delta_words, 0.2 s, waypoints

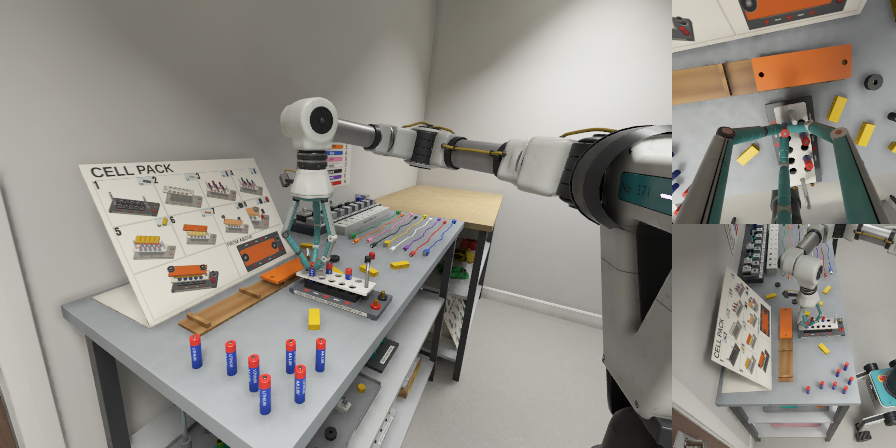R -40 256 598, 2 100 2, 93 -3 36, 8, tips 0 -9 199, 10 6 199, -10 6 199. Base. Camera 325, 1 27 96, 100 -5 0

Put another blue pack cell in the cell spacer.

R down 5 near 1 close 8t500511496i483490493m517491493 B500500500
